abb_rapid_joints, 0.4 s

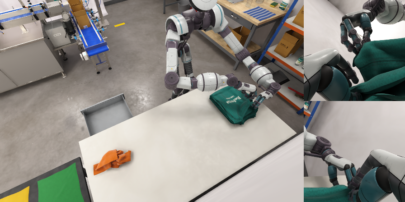R joints 91 34 -77 102 43 -38 34, 791 84 990, 29 28 -92, 65 64 40, 0, tips 22 42 153, 30 61 154, 7 64 155. L joints 65 28 -33 60 130 -64 -90, 852 124 901, 21 -76 -62, -17 60 -79, 23, tips 22 -36 153, 30 -79 154, 6 -80 154. Torso joints 478. Base. Camera 1195 -943 2094, -54 23 -81, 44 89 -5
T_ROB_R: MoveAbsJ [90.5,34.2,-76.8,101.6,42.5,-38.3,33.7], vmax, fine, tool0;
T_ROB_R: g_MoveTo 0.0;
T_ROB_R: Set_thumb [21.6,42.3,153.3];
T_ROB_R: Set_index [30.0,61.2,154.5];
T_ROB_R: Set_middle [7.1,64.0,155.0];
T_ROB_L: MoveAbsJ [64.8,28.4,-33.2,60.1,130.5,-64.1,-90.2], vmax, fine, tool0;
T_ROB_L: g_MoveTo 22.6;
T_ROB_L: Set_thumb [21.6,-36.5,153.0];
T_ROB_L: Set_index [29.8,-79.4,154.4];
T_ROB_L: Set_middle [6.0,-79.6,154.3];
Set_torso [477.7];
Set_base [0.0,0.0,0.0];

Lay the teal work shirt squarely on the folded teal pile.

T_ROB_R: g_MoveTo 0.3;
T_ROB_R: Set_thumb [26.0,79.2,137.5];
T_ROB_R: Set_index [28.0,36.6,142.3];
T_ROB_R: Set_middle [6.9,51.5,148.4];
T_ROB_L: MoveAbsJ [69.5,25.7,-33.6,51.8,129.1,-65.8,-91.7], vmax, fine, tool0;
T_ROB_L: g_MoveTo 22.4;
T_ROB_L: Set_thumb [21.6,-35.8,153.0];
T_ROB_L: Set_middle [6.0,-79.4,154.2];
Set_base [0.1,0.0,0.0];
